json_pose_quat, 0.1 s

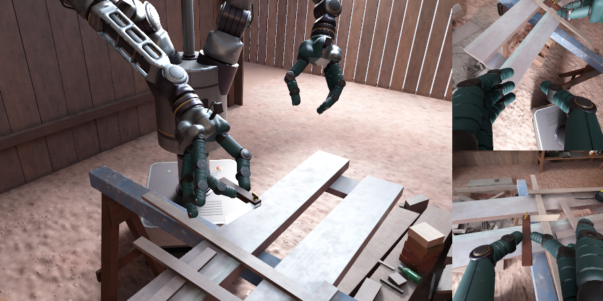R 923 106 873, 65 45 -61, 58 -81 3, 17, tips 0 -27 231, 37 134 229, 0 18 234, -37 124 232. L 539 413 958, 55 -26 -79, -20 -96 18, 66, tips 0 49 232, 37 -46 235, 0 -46 234, -37 -46 234. Camera 1734 4 1393, -89 9 -45, 10 100 0
{"right": {"position": [0.923, 0.106, 0.873], "rotation": [0.124, -0.853, -0.278, -0.424], "gripper": 0.017, "thumb": [0.000, -0.027, 0.231], "index": [0.037, 0.134, 0.229], "middle": [0.000, 0.018, 0.234], "ring": [-0.037, 0.124, 0.232]}, "left": {"position": [0.539, 0.413, 0.958], "rotation": [0.116, 0.943, -0.071, 0.303], "gripper": 0.066, "thumb": [0.000, 0.049, 0.232], "index": [0.037, -0.046, 0.235], "middle": [0.000, -0.046, 0.234], "ring": [-0.037, -0.046, 0.234]}}

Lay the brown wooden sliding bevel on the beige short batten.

{"right": {"position": [0.959, 0.069, 0.875], "rotation": [0.137, -0.839, -0.318, -0.420], "gripper": 0.002, "thumb": [0.000, -0.001, 0.221], "index": [0.037, 0.142, 0.224], "middle": [0.000, -0.019, 0.215]}, "left": {"position": [0.538, 0.413, 0.958], "gripper": 0.067, "thumb": [0.000, 0.048, 0.232], "index": [0.037, -0.047, 0.234], "middle": [0.000, -0.047, 0.235]}}
